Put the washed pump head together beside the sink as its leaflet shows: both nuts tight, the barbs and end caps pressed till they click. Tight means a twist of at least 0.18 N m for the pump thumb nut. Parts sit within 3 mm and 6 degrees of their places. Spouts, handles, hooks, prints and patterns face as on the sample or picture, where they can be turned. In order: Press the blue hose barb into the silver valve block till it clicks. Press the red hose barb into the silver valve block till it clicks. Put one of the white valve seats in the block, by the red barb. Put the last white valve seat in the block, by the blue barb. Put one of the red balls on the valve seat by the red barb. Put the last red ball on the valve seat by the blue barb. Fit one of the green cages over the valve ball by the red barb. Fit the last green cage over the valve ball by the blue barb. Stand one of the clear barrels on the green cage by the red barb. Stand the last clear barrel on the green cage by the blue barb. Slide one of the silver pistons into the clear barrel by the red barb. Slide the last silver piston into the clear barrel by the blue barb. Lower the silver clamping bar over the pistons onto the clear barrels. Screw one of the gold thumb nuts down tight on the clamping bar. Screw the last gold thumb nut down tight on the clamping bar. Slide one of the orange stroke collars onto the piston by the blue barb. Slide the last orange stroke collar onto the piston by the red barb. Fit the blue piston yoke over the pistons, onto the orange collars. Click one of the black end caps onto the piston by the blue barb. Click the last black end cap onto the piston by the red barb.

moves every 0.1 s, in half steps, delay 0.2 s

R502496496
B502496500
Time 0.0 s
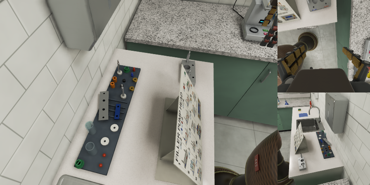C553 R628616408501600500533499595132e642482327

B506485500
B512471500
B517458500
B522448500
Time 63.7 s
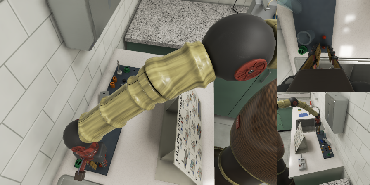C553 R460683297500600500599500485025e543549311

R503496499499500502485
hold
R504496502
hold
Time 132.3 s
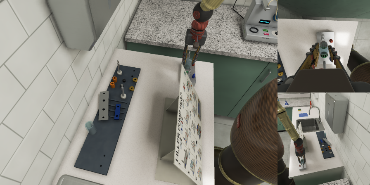C553 R565671430501600501599500485035e599511388

hold
hold
hold
R501496498502500501510
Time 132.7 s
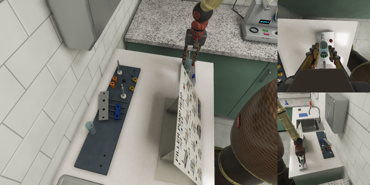C553 R565671430501600501599500485035e599511388

R501496498502500501508
hold
hold
hold
hold
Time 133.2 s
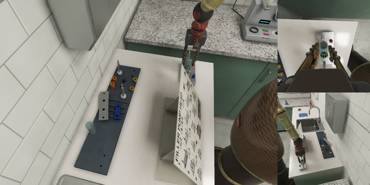C553 R565671430500600502599500485035e599511387

hold
hold
R502482496
R500464496
R493448492
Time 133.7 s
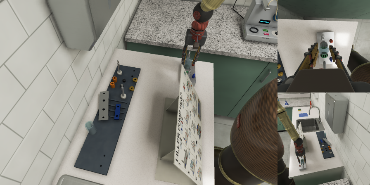C553 R565670430500600502599500485043e599511387

R483448480498500499504
R459458461
R434474444
R413486432
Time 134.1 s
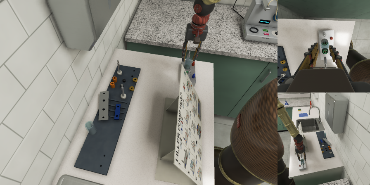C553 R563662428500600502599500485043e601506383

R405492426
R407494422499500502500
R409494423
R409494423
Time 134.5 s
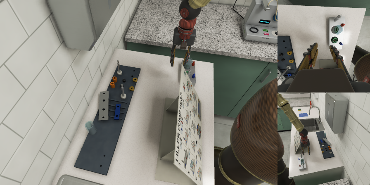C553 R546660414501600502599499485047e593505375

R407494422
R411498419
R408498420
R412500418
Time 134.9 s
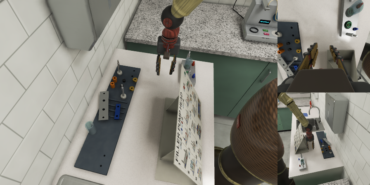C553 R527659399501600502599500485047e584506366

R412498418
R416500418
R416502418
R416502418
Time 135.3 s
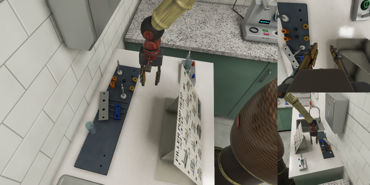C553 R509659382501600502599499485047e574510357

R416502418
R412502420
R412502422
R410500426
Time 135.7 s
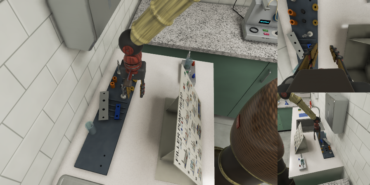C553 R489661363501600502599500485047e562517346

R407500431
R403500435
R401500439
R404500443
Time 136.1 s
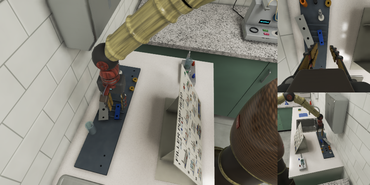C553 R472661350501600502599500485047e555524340

R411502446
R423506457
R440508468
R464512482
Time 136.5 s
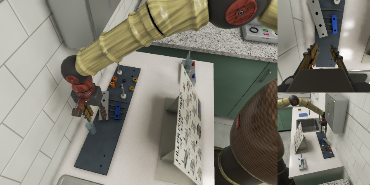C553 R453662338501600502599499485047e545538334

R482512491
R496506498
hold
hold
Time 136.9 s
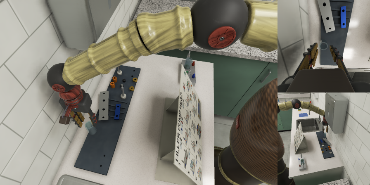C553 R445666334500600502599500485047e540549331

hold
hold
hold
hold
R504496504
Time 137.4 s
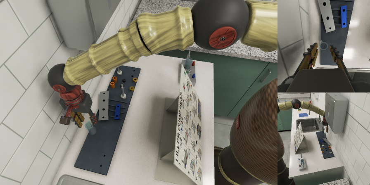C553 R445666334500600501599500485047e540549331

hold
hold
hold
R505506503498498499500
R505516503
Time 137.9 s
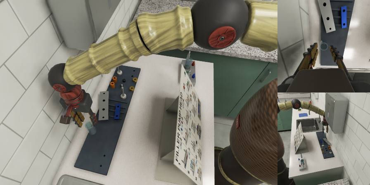C553 R445666335500600501599500485047e541549331

R505526503
R503526499
R504524500
R504520500
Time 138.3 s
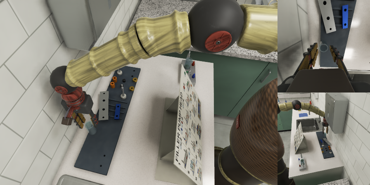C553 R445670335501600501599499485047e540551332

R505516503
R504510502
hold
hold
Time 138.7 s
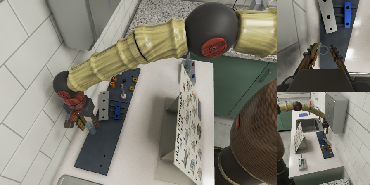C553 R445675335501600501599499486047e539555332

R504496500499500502483
hold
hold
hold
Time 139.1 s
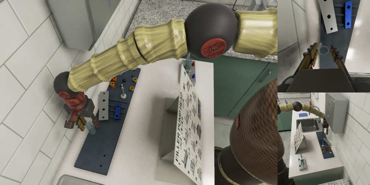C553 R445675335500600500599500486047e539555332

hold
hold
hold
hold
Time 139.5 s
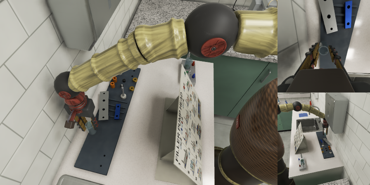C553 R445675335500600500599500486035e539555332

hold
hold
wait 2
R505482503
R513468506
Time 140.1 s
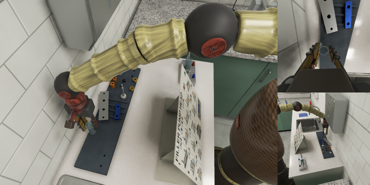C553 R445675335500600500599500486035e539555332

R537454521
R565454535
R587460550
R596468559
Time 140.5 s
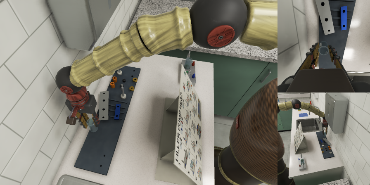C553 R449670337500600500599501486035e541549333

R600480564
R599484565
R599488565
R597488569
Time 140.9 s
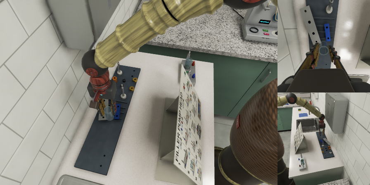C553 R468664349499600500599501486035e551531338

R596488573
R594488576
R590488579
R589488581
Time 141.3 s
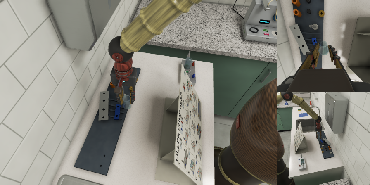C553 R487663363499600500599501486035e560520346

R588488580
R588488580
R588488580
R589488581
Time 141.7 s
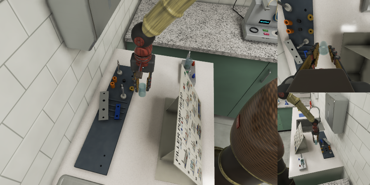C553 R504661379499600500599501486035e570513354

R590490579503502499500
R592490575
R594492572505500498500
R597494569506500496500
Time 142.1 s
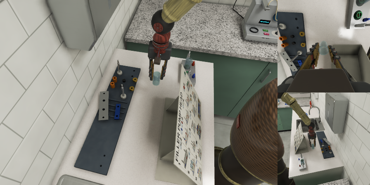C553 R522660395499600500599501485035e579509363

R600496564508500497500
R603500558508500497500
R602506547508500497500
R598512536508500497500
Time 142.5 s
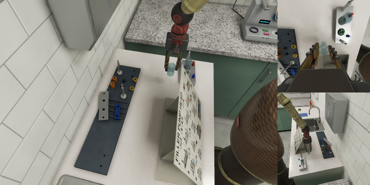C553 R541659409500600504599501485035e589505369

R584518520508500497500
R565518508508500497500
R542518501
R521516499
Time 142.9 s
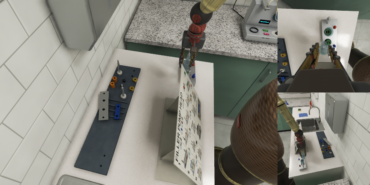C553 R559662416501600508599501485035e598503373

R508510497
hold
hold
hold
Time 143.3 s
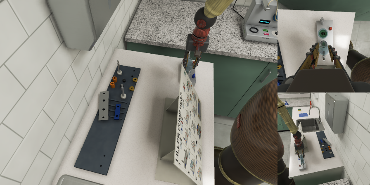C553 R563666416502600510599500485035e599504374

hold
hold
hold
R500496496
hold
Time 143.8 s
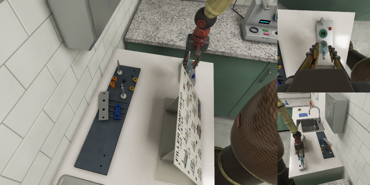C553 R563665416502600510599500485035e599504374

R500496496
hold
hold
hold
R502500496
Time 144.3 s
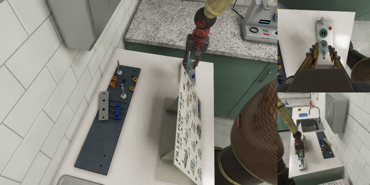C553 R563665416502600510599500485035e598504374

R502504496
R504508497
R503508499
R503508499
R502508501
